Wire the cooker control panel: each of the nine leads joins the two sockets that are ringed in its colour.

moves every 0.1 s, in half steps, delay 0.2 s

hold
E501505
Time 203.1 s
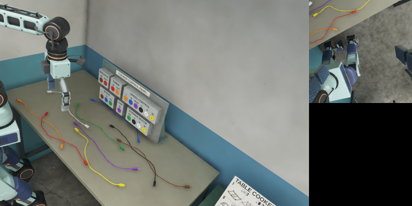C535 R434662455500600500558500419138e348598467

E504515
E505522
E504519
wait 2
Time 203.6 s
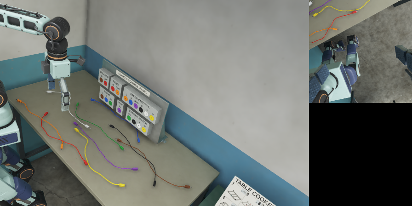C535 R434662455500600500558500419138e348598467

hold
hold
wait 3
Re498502492
Re497504482
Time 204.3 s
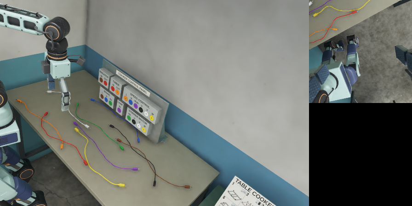C535 R434662455500600500558500419138e348598467

Re498504477
hold
hold
hold
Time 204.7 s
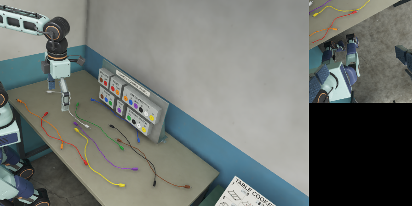C535 R434662455500600500558500419138e347599463

hold
B499497502
B497492505
B495486508
B494481511
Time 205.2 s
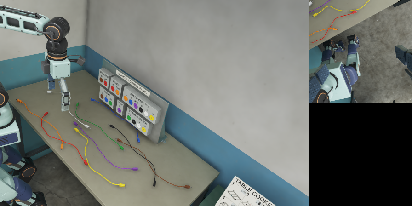C535 R434662455500600500558500419138e347599463

B493476514
B491472516
B490469518
B489467520
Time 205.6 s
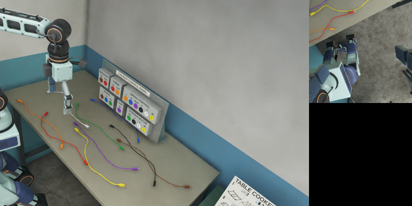C535 R438662450500600500561500421138e350599455

B489465520
B489464521
B489463521
B489466520
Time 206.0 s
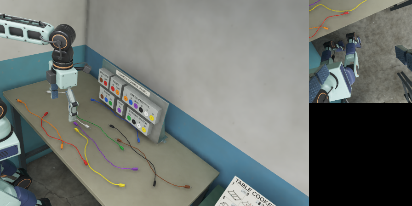C535 R444662441500600500565500424138e356599440

B489467519
B490470518
B491472517
B493476514
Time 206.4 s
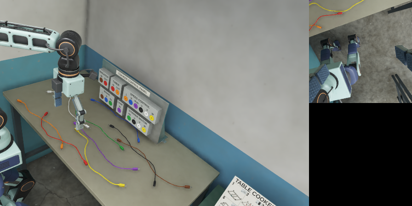C535 R451662431500600500570500429138e364599425

B494481511
B495486508
B497492505
hold
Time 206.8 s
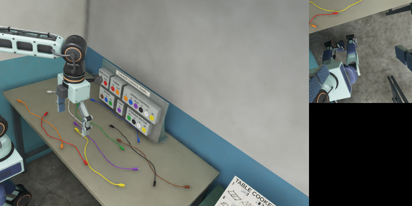C535 R456662425500600500573500432138e369599415

hold
hold
hold
hold
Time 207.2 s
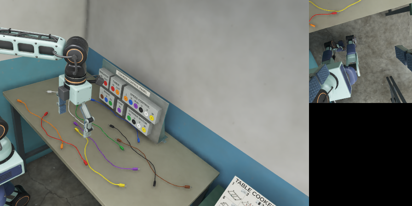C535 R457662424500600500574500432138e370599413

R500502500
R500510500e500510500
R500522500e500522500
R500530500e500534500
R500538500e500540500
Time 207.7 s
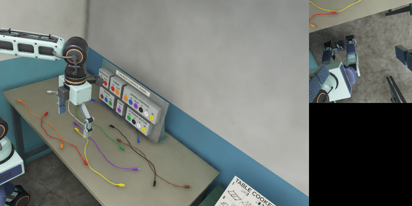C535 R457663424500600500574500432138e370600413

R500546500e500542500
R500552500e500542500
R500550500e500542500
R500546500e500542500
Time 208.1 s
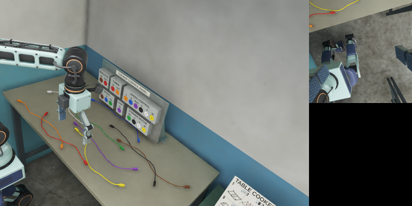C535 R457671424500600500574500432138e370608413

R500542500e500542500
R500536500e500540500
R500538500e500540500
R500538500e500540500
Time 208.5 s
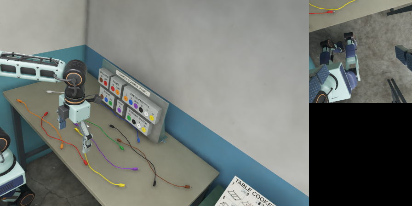C535 R457682424500600500574500432138e370617413

R500542500e500542500
R500542500e500542500
R500538500e500540500
R500538500e500540500
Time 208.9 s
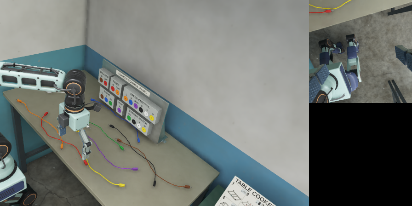C535 R457690424500600500574500432138e370626413

R500542500e500542500
R500544500e500542500
R500540500e500542500
R500542500e500542500
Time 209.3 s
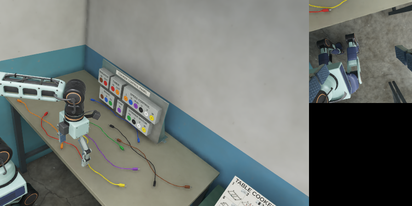C535 R457699424500600500574500432138e370635413

R500542500e500542500
R500540500e500540500
R500538500e500542500
R500534500e500542500
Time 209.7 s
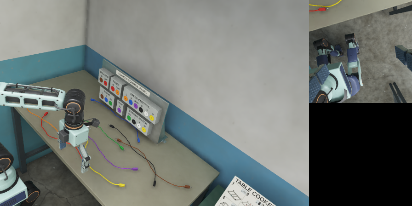C535 R457708424500600500574500432138e370644413

R500524500e500536500
R500512500e500520500
hold
hold
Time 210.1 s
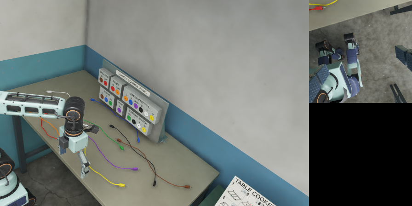C535 R457716424500600500574500432138e370653413

hold
R500502500
hold
R503502506500500500460
R507506515500502500460
R515510528503508497460
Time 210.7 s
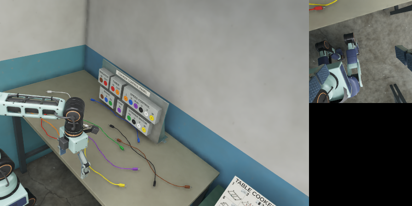C535 R457716424500600500574500432138e370654413

R524516542506516494460
R527518550508524491460
R528518554508530488460
R528516552510534487460
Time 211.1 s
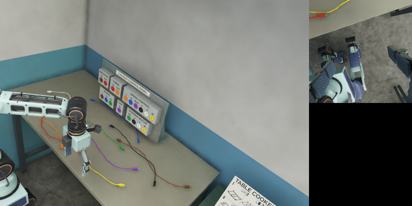C535 R460718429502600502569500428108e372653416

R528516552510534487460
R527518550508532486462
R527518553507534484500
R525516552507534484500
